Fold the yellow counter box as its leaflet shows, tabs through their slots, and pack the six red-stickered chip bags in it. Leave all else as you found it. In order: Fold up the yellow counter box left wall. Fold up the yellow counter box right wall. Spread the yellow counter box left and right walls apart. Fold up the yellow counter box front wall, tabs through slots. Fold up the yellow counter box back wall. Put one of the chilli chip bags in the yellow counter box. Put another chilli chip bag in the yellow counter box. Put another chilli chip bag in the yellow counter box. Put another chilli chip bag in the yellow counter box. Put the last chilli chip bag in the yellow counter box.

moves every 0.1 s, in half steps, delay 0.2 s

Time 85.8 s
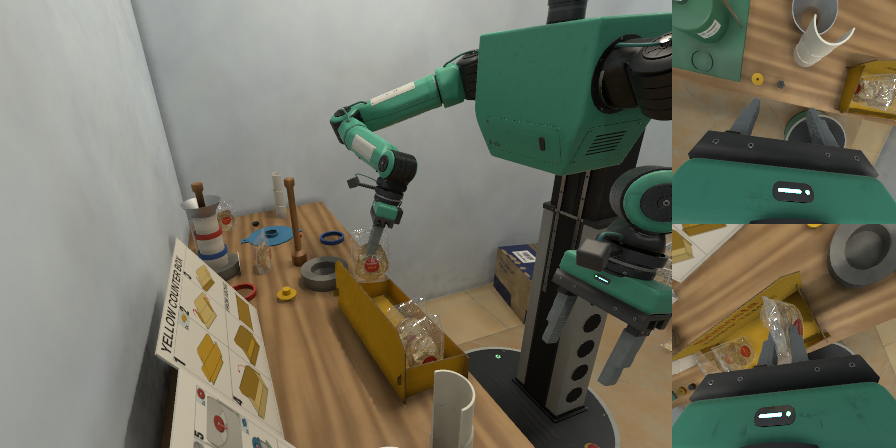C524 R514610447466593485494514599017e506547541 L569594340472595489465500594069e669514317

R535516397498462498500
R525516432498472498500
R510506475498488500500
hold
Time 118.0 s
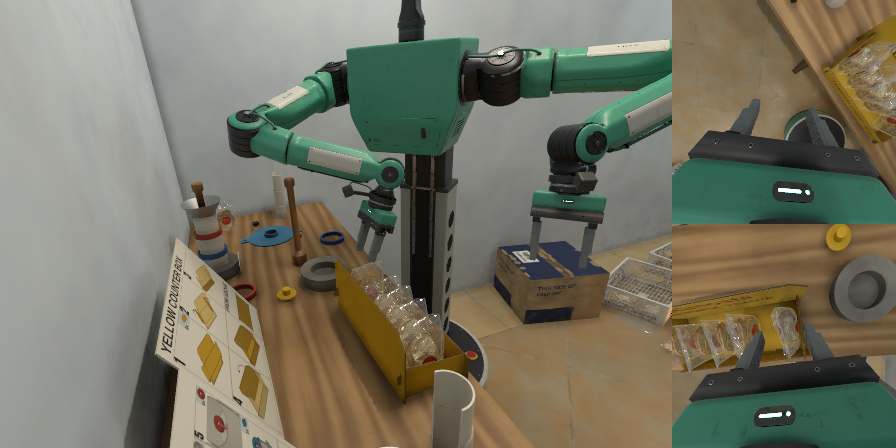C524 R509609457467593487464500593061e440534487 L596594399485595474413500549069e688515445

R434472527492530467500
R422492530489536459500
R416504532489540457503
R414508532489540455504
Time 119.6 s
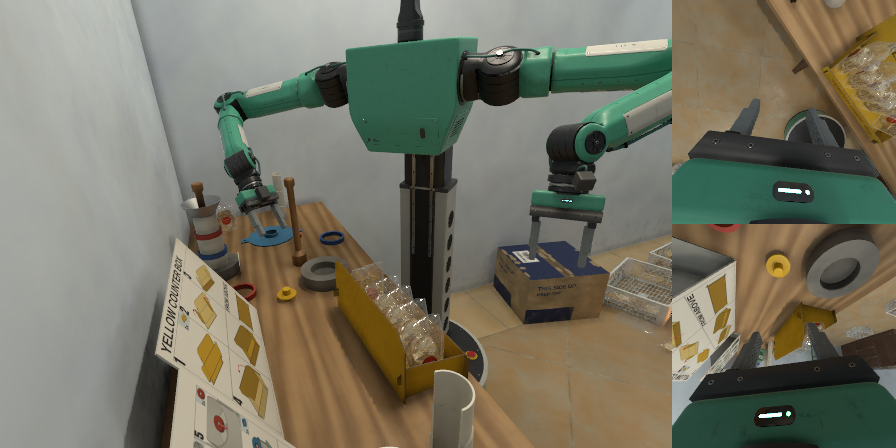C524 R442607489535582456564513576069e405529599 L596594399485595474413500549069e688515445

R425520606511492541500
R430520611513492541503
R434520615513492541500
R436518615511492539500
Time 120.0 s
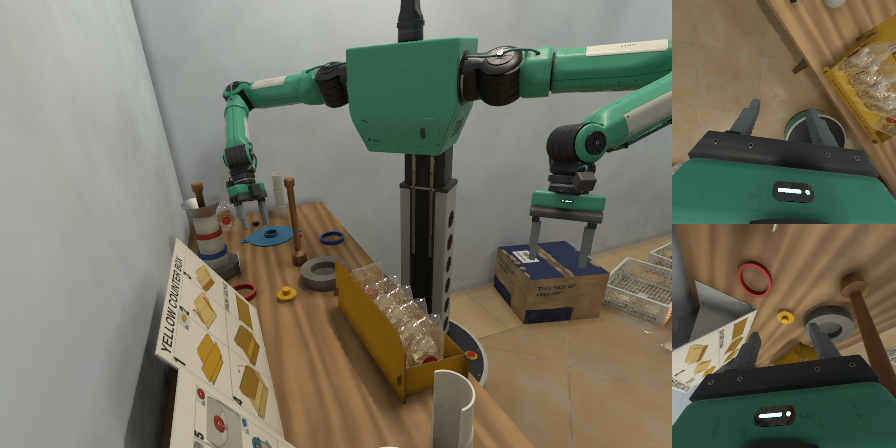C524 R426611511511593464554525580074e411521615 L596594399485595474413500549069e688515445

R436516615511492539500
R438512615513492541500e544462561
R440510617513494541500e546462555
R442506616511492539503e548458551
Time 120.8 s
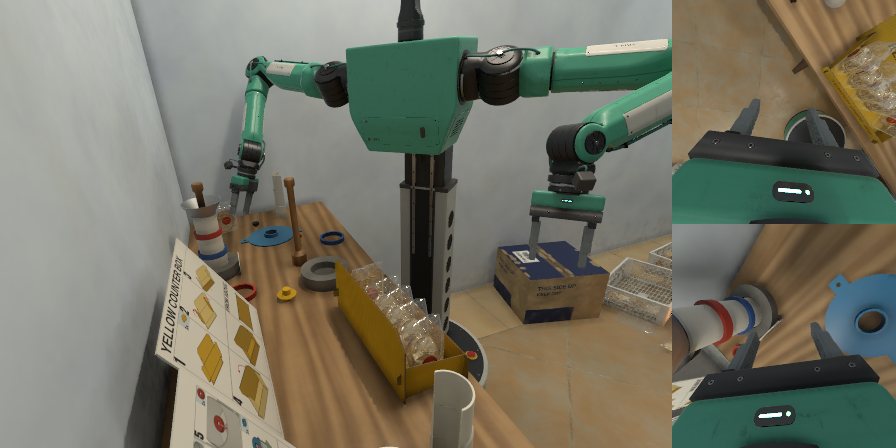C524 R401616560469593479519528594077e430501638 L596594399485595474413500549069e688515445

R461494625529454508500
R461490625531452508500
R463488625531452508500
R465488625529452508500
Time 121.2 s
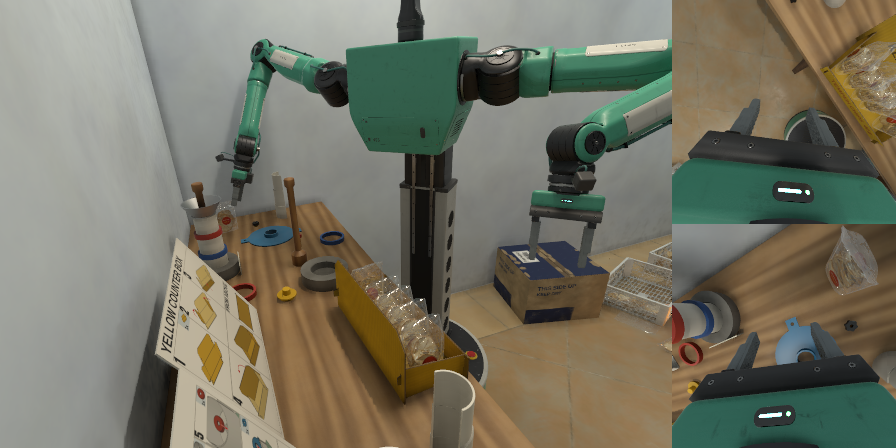C524 R392615586468594488484508598077e435486637 L596594399485595474413500549069e688515444

R463488625529454508500
R464490617529456508500
R479494576518472505500
R494496530
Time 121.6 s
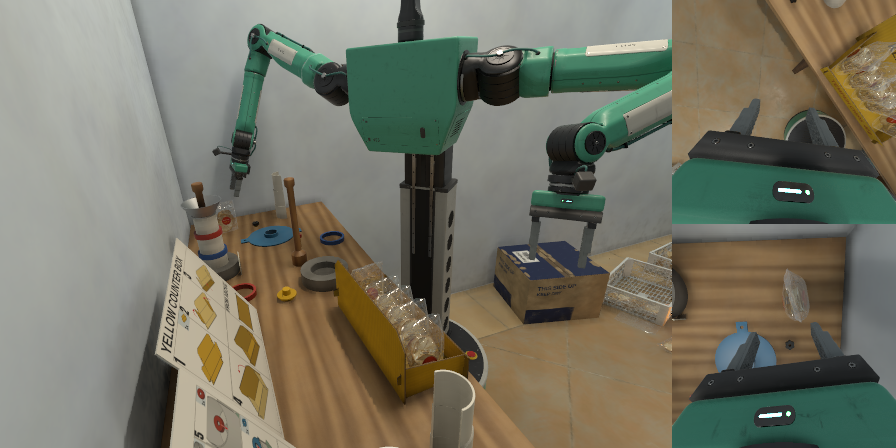C524 R384613611466594496452486587077e434476632 L596594399485595474413500549069e688515444

hold
hold
hold
hold
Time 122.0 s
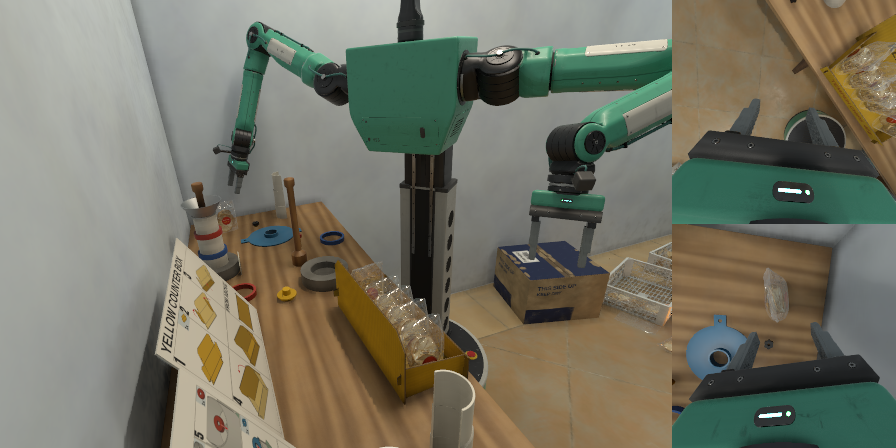C524 R383613615465594498448483584077e434475632 L596594399485595474413500549069e688515444

R502500498
R504500498
hold
hold
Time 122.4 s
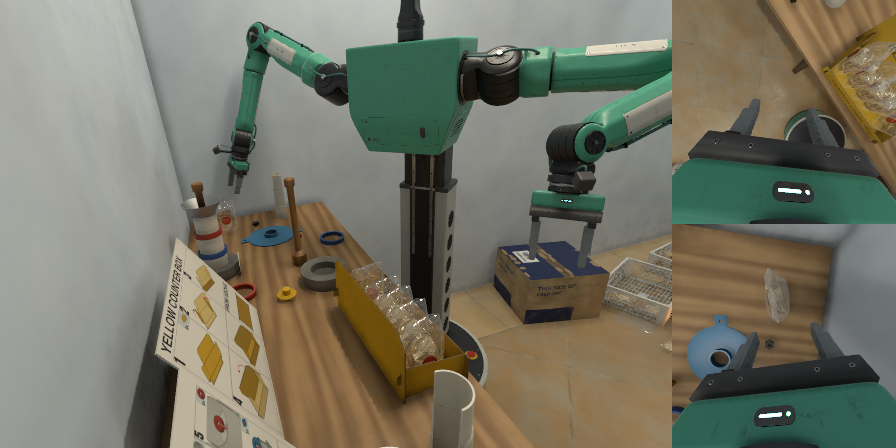C524 R383613615465594498449483584077e434476632 L596594399485595474413500549069e688515444

hold
R473530490
R444562478
R440586476
R453588483500500500497
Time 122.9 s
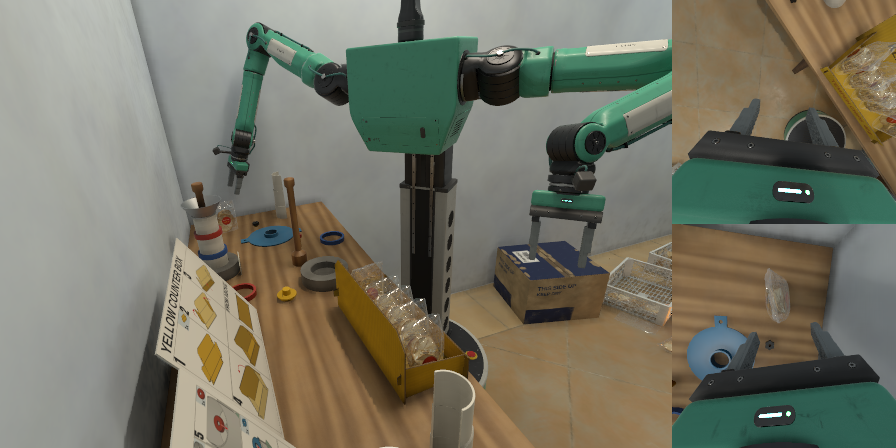C524 R379617613465594497449483584077e429482629 L596594399485595473413500549069e688515445

R469580488
R479564491500500502460
R490536497502500502460
R496514498500500502475
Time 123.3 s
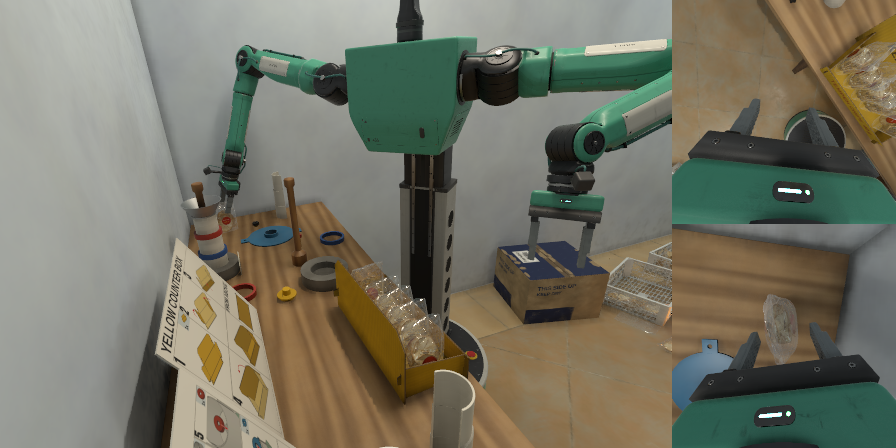C524 R370635609466594497449484584064e421499627 L596594399485595474413500549069e688515445

R502502502500500500500
hold
hold
hold
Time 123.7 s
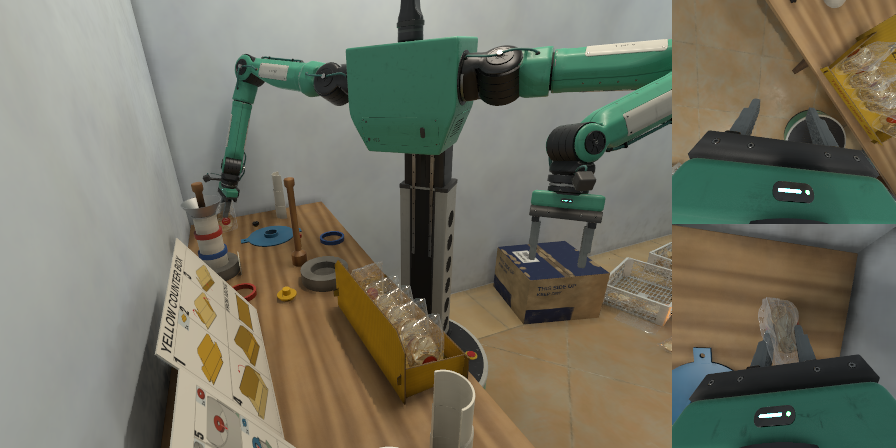C524 R369638609465594498449483584030e420501627 L596594399485595474413500549069e688515445

hold
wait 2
R502464500500500500497
R506430496
R531410480496500502497
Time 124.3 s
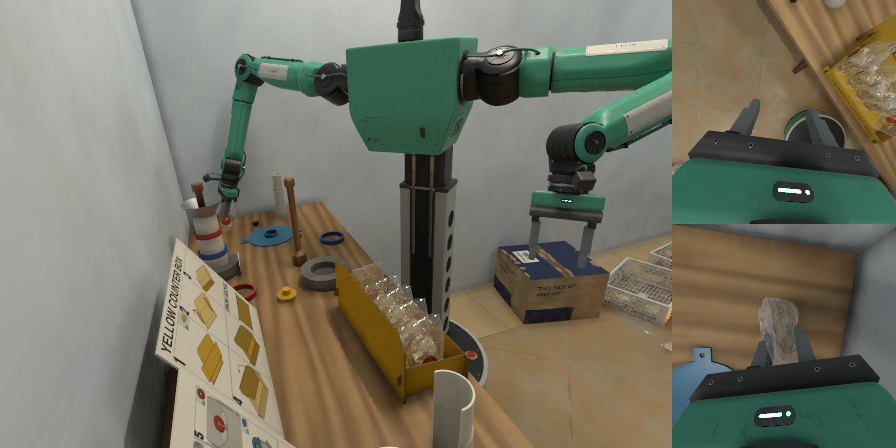C524 R369638609465594498449483584029e420499627 L596594399485595474413500549069e688515445

R557412460490504505500
R568426443486512503497
R567450431484520497500
R562480417481534489497
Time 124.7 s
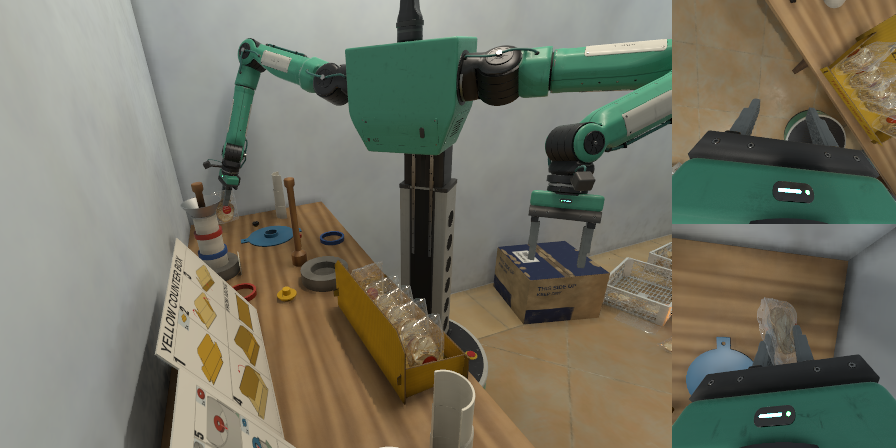C524 R377620603463593495451485586025e430484632 L596594399485595474413500549069e688515445

R556504406477546484500e499530512
R555516400475550482497
R555518400475550482500
R555516400475550482497
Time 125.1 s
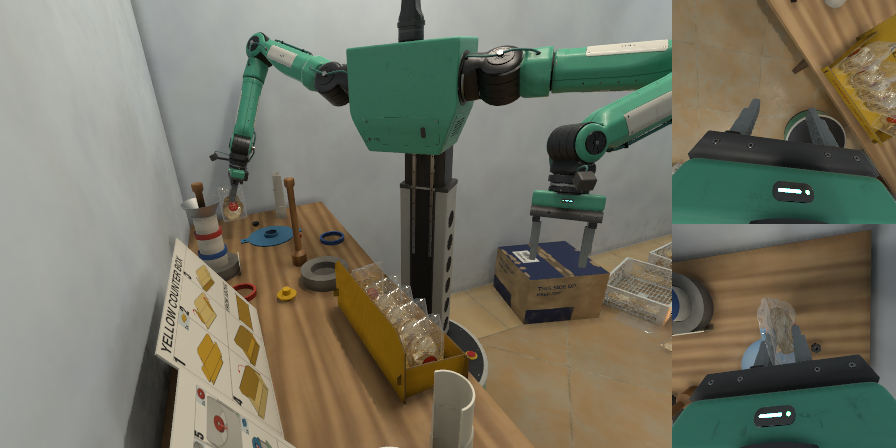C524 R388616587468594491471499596024e432486634 L596594399485595474413500549069e688515445

R555514398475552480500
R555510398477552480497
R553502398477550482500
R553494400477548482497
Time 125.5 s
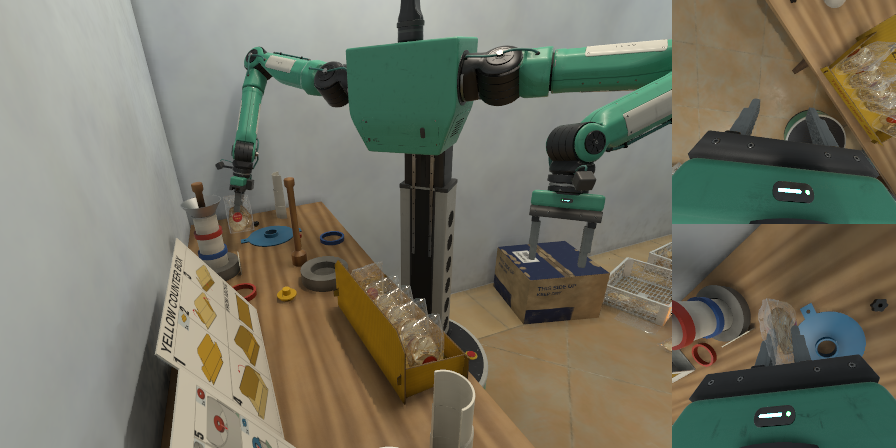C524 R401620563477596483515521597021e426500633 L596594399485595473413500549069e688515445

R551486400478542479500
R553480398486522479497
R555472398496500476500
R555462398500490476497
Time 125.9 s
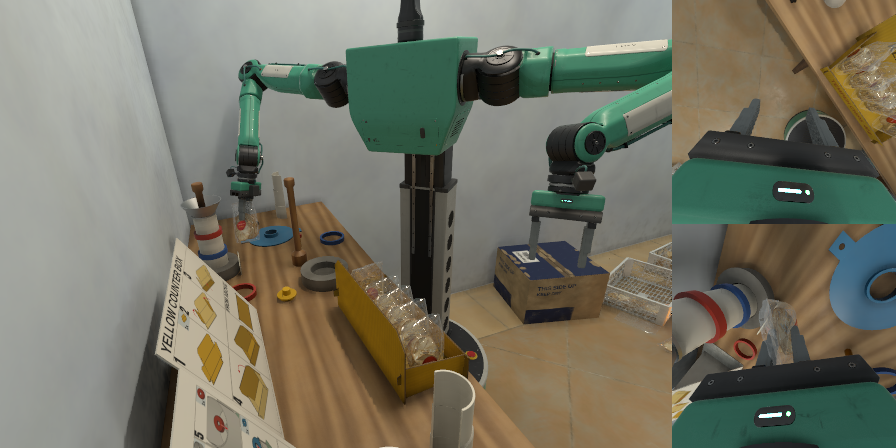C524 R412619541484595475548530583020e419510627 L596594399485595474413500549069e688515445

R555456398500488476500
R555448400500488476497
R553442402500488476500
R555438402500488474497e463536424
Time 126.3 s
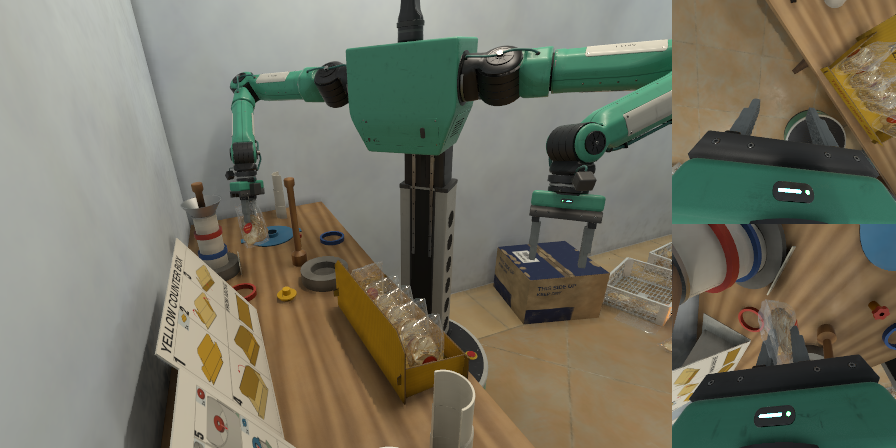C524 R423611519503597474547521586019e411520616 L596594399485595474413500549069e688515445

R557440402500488474500
R559444406498488476500
R566450411500490476500
R570454415500490476500
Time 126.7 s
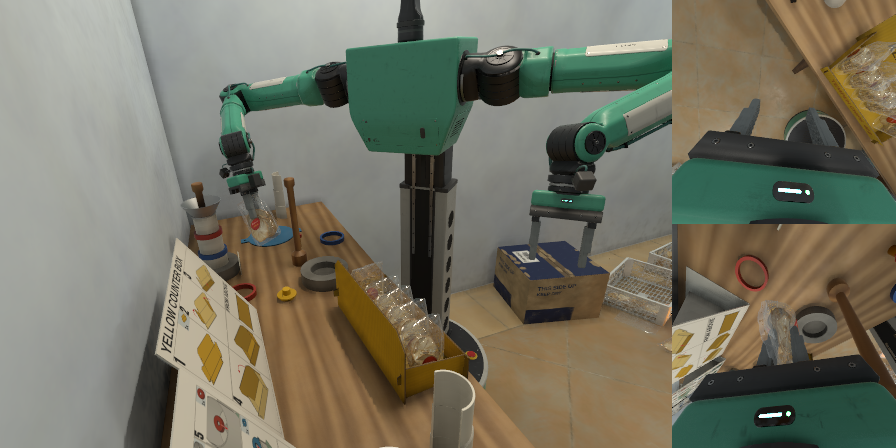C524 R435598498523594476543512590019e404528598 L596594399485595474413500549069e688515445

R575460421500488478500
R579468426501482492500
R579476430505476510500e491518370
R584484436506472524500e501508348
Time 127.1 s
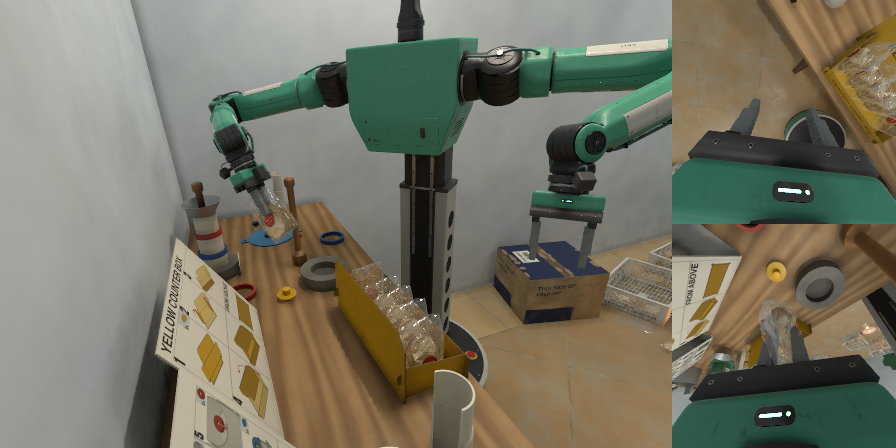C524 R450590480539590480536505593019e400534577 L596594399485595474413500549069e688515445

R586488440506468534500
R593494447509466537500
R595500451509466539500
R599504453507466540500
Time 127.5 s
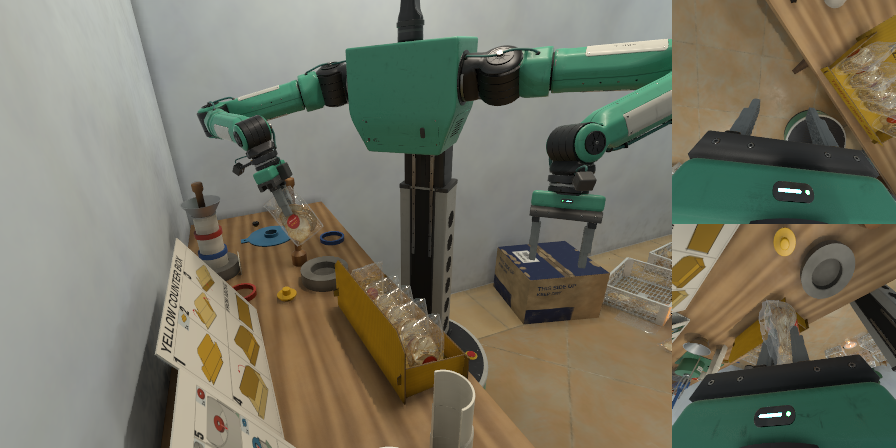C524 R466587468528595490517505598019e401535553 L596594399485595474413500549069e688515445

R603506455507466540500
R605508456507466540500e600478333
R605508456507466538500e615472345
R599512459509466537500e627474363
